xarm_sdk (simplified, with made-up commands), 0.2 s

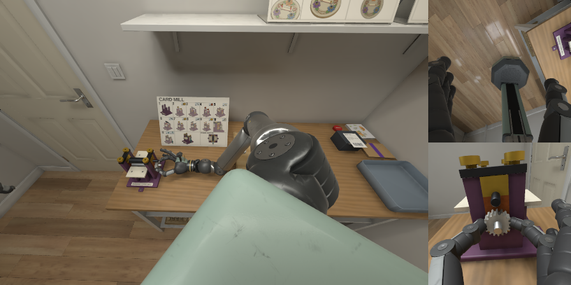R 561 -224 85, 83 56 0, 56 -83 0, 29, tips 0 -27 145, 23 78 145, 0 19 146, -23 78 145. L 595 192 372, 0 0 -100, 0 -100 0, 126, tips 0 76 145, 23 -74 147, 0 -74 147, -23 -74 147. Base. Head -54 48. Camera 102 -65 703, 39 -54 -75, -81 -59 0
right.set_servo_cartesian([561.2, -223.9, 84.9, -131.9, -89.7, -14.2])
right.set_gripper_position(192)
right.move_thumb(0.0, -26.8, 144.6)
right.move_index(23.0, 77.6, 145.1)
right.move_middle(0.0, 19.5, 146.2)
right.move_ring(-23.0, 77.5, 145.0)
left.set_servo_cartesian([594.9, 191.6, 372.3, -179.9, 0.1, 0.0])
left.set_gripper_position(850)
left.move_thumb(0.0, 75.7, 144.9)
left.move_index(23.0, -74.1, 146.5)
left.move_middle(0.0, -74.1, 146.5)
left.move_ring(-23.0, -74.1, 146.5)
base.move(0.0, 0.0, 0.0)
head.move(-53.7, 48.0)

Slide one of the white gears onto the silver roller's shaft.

right.set_servo_cartesian([562.4, -222.2, 84.7, -142.0, -89.6, -4.1])
right.set_gripper_position(92)
right.move_thumb(0.0, -7.4, 138.3)
right.move_index(23.0, 78.0, 145.0)
right.move_middle(0.0, -8.4, 133.7)
right.move_ring(-23.0, 77.3, 145.1)
left.set_servo_cartesian([594.6, 191.4, 372.5, -179.9, 0.1, 0.0])
base.move(-0.1, 0.0, 0.0)
